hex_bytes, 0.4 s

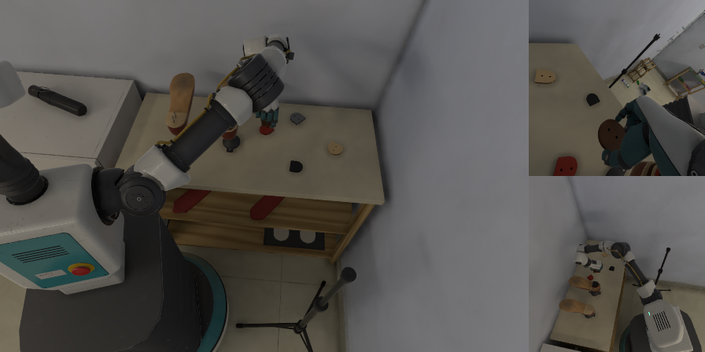R 36 765 733, -1 100 7, 31 6 -95, 38, tips 15 9 124, 15 79 125, 6 44 73, -10 40 64, -22 39 58. Base. Camera 922, 2 84 55, 100 -3 0

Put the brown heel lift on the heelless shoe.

40269E516863816DF5A28800800800800800800800800800800800800800800800800800800
